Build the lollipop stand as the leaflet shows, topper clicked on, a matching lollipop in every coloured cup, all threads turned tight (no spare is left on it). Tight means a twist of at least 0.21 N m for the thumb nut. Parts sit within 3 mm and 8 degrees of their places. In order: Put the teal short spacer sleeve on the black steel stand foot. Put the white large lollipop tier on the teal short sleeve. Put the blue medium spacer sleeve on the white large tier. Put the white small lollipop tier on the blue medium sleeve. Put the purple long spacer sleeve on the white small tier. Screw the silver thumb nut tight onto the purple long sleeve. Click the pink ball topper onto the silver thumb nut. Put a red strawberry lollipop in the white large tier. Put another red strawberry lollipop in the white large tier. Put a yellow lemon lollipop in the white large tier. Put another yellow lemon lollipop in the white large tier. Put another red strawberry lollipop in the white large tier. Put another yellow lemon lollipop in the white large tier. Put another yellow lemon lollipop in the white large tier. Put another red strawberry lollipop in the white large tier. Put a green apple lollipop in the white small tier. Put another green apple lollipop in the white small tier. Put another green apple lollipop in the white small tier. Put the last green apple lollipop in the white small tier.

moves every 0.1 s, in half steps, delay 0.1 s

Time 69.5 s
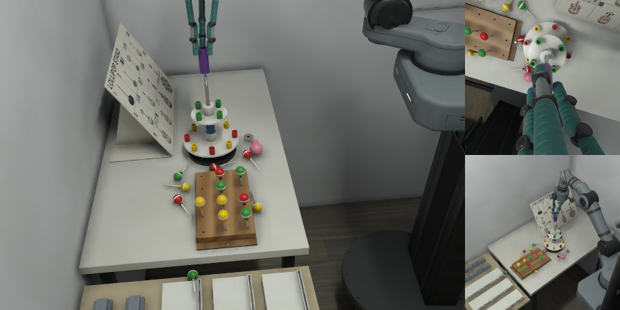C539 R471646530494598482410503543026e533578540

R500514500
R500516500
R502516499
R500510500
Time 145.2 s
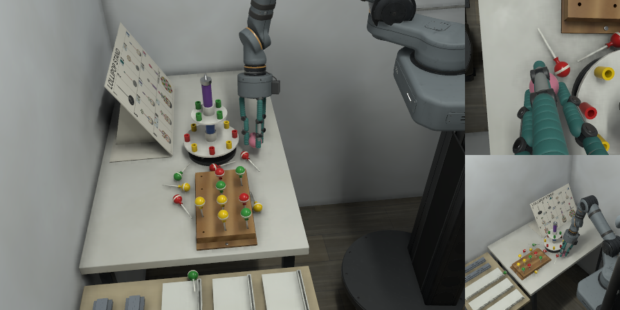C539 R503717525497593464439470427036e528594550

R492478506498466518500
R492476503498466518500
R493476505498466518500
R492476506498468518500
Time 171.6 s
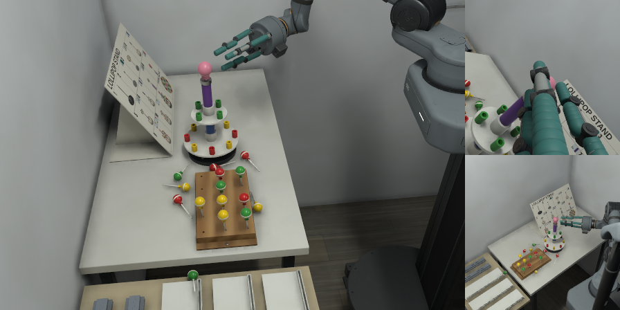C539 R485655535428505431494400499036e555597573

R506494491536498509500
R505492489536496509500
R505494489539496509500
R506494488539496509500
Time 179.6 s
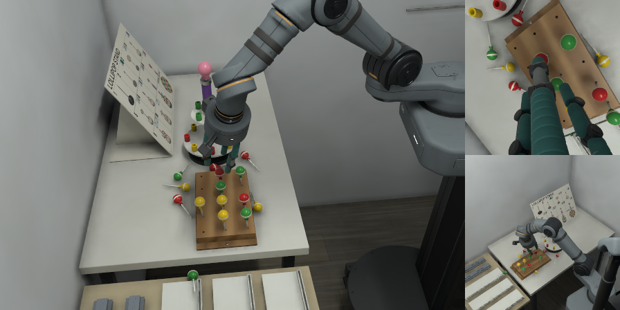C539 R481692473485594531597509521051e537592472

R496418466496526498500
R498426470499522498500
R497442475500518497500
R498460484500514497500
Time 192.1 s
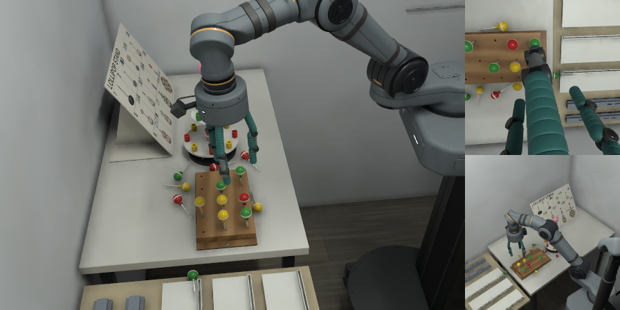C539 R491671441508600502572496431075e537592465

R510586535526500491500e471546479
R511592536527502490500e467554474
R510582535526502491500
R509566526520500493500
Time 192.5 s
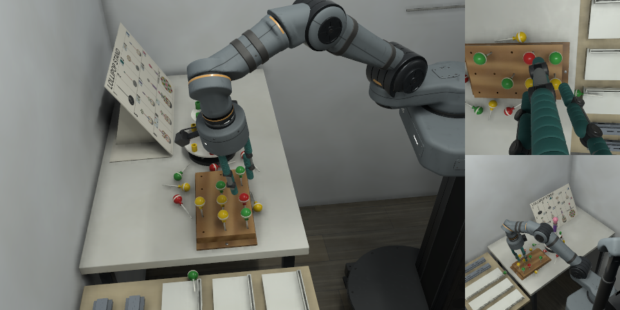C539 R493688448515597519571503430041e532600460

R506544515514500495500
R503526510509500499500
R500512507
hold
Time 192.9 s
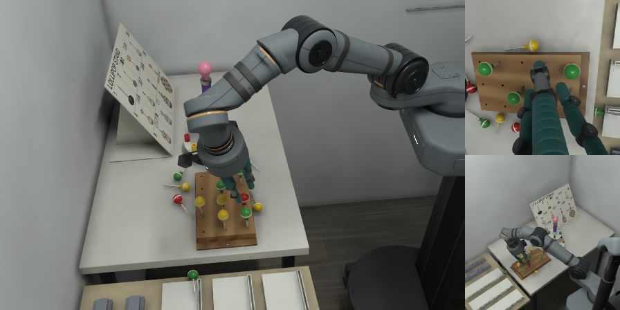C539 R494699452519593530571508431037e528608456

hold
hold
R501508502
R503516505
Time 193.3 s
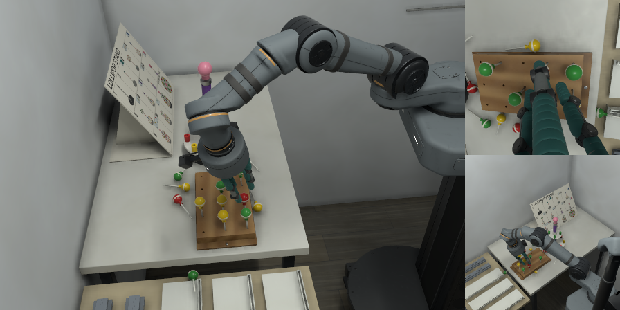C539 R494699453518593531572509431036e528608456

R504530509
R506540513
R508540511
R507532510
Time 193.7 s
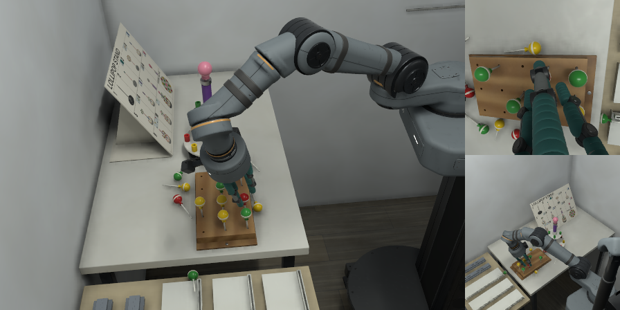C539 R495705455518593531571509431036e527609457

R503520508
R501512504
R501506502
hold
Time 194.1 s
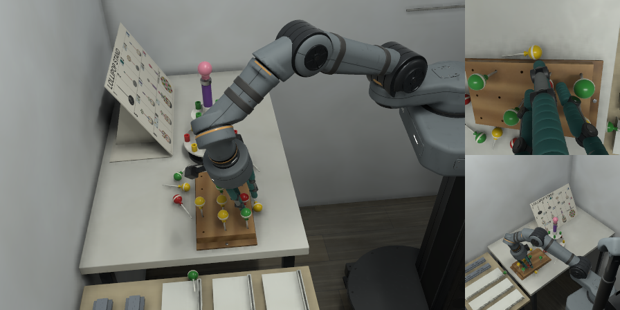C539 R496710456518593531571509431036e527611457

hold
R500498500500500500480
hold
R500500500
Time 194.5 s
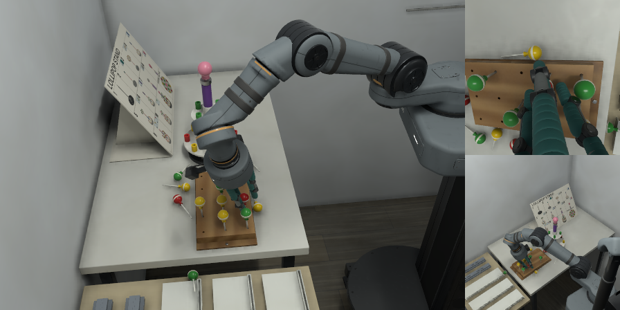C539 R496710456518593531571509431035e527611457

hold
hold
hold
hold
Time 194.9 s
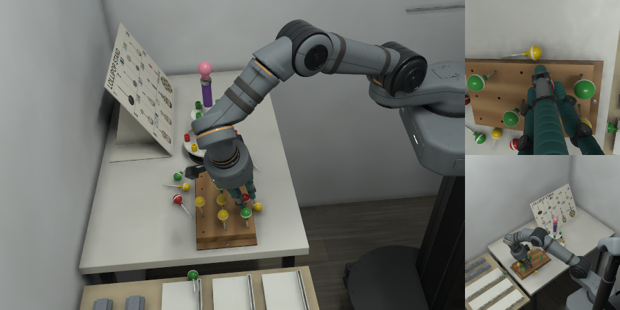C539 R496710456518593531571509431024e527611457

hold
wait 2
R500490500
R500478500
R498458501
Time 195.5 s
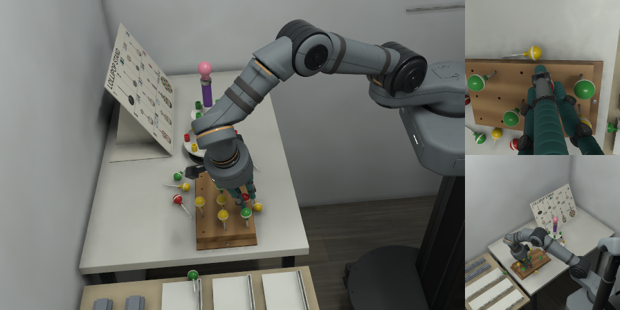C539 R496709456518593531571509431024e527610458

R494444509500498500500
R480440531497488500500
R467442558496478498500
R457450577496472498500
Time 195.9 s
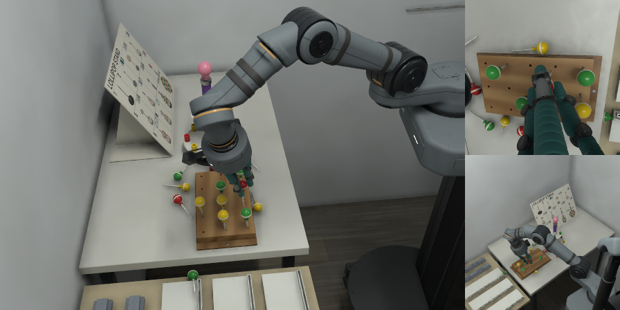C539 R494699459516594530574509434024e529604461

R448458586496468498500
R442466588496466498500
R439470587497466500500
R437478587497466500500
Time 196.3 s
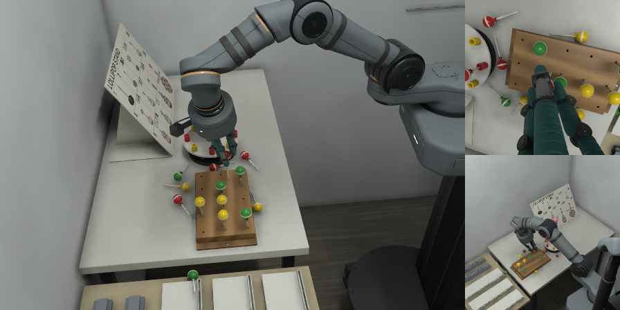C539 R484689476511595530588505452024e528600472

R435484588497466500500
R434492586498466501500
R431498586498466501500
R434504586498468501500
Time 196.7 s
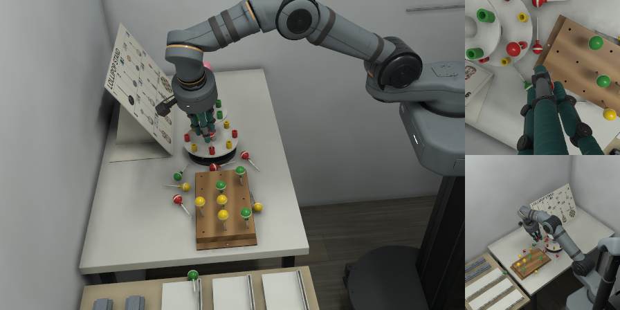C539 R470686495504595529597504475024e523604484

R439512590500470503500
R448520589500472503500
R457524585501476502500
R468526572501480502500
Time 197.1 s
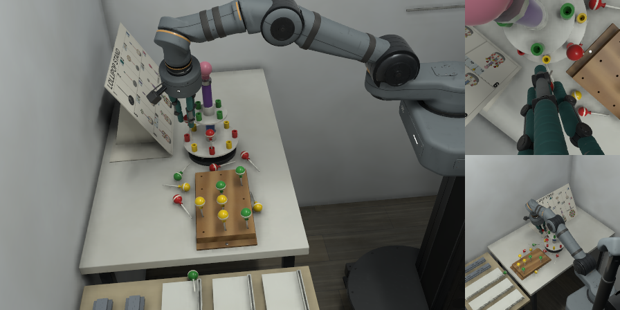C539 R457688514497596529600504497024e518613495

R479524559501484502500
R487518541501490502500
R493512525500494500500
R497506510
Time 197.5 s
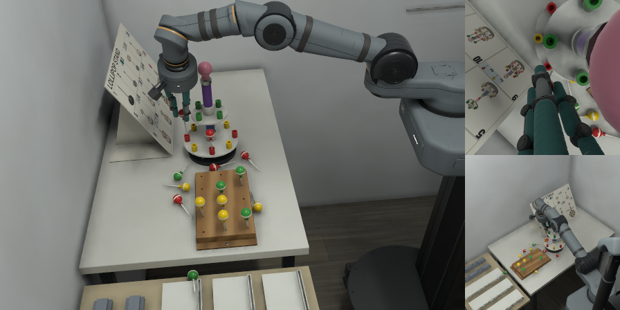C539 R452693527494596529600504509024e516619503

R500502503500500500500
hold
hold
R502504499504500502500
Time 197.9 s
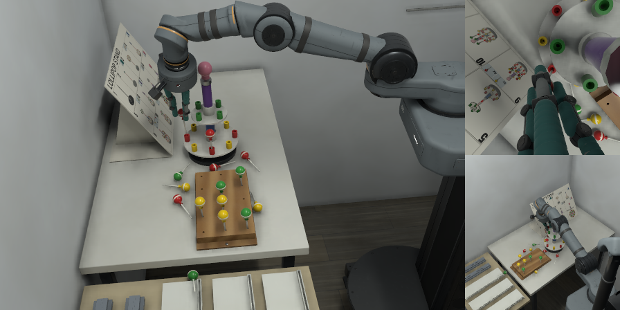C539 R452693528493596529599504510024e516620504

R502510499507500503500
R502512499
R500516500
R500520500500500503500
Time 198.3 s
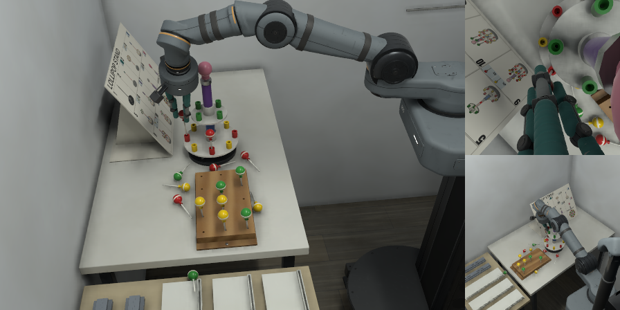C539 R452695528492595532599505510024e516618503

R500522500499500506500
R500518500499500506500
R500512500499498506500
hold
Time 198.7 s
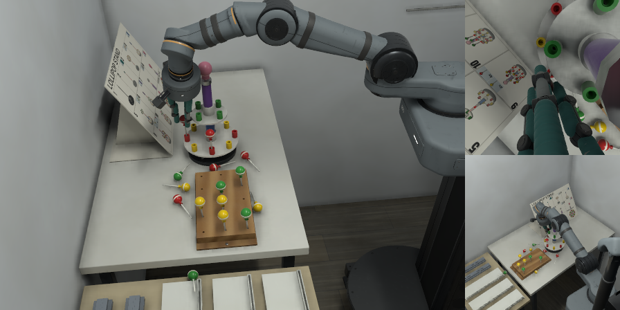C539 R453700528490594531599508510024e517616503

R499502498
hold
hold
R497502500500500500510
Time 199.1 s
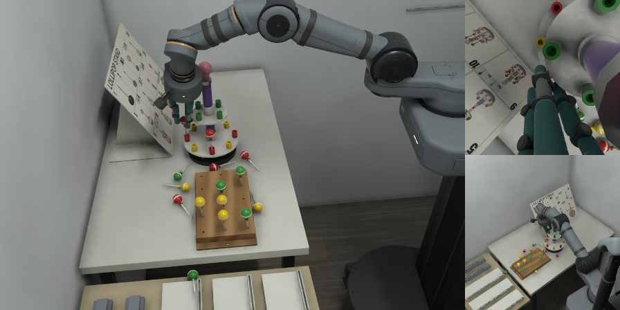C539 R453700528488594531599509510024e518614503

R497502500498500501506
hold
R501498502
hold
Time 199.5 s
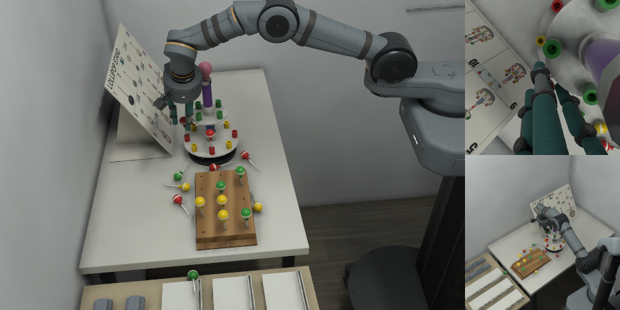C539 R452701528488594531599509510034e518614504

hold
hold
hold
hold
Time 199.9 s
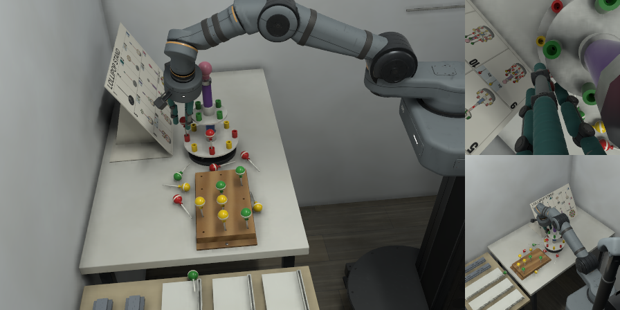C539 R452700528488594530599509510030e518614504

hold
R500494497
R501486494
R504474488502498499500
R507466478500494497500
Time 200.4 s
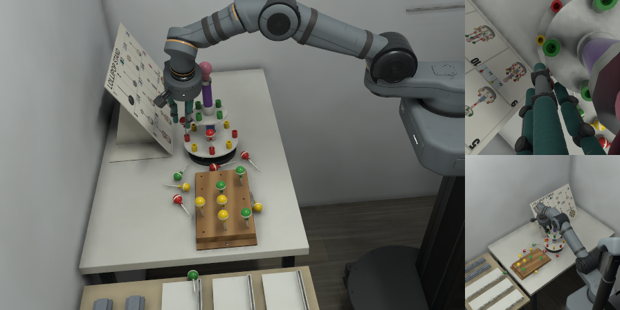C539 R453698528488594531599509510030e518613503

R509466461502484496500
R510474449504476492506
R514484436505468489500
R516490430506466488500
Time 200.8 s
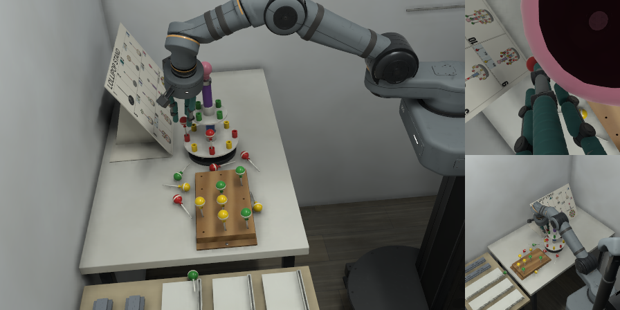C539 R455692519487594531597505524034e520608499

R522494423506464488500
R524496419506464488500
R528500416505464487500e517486458
R531504412505464487500
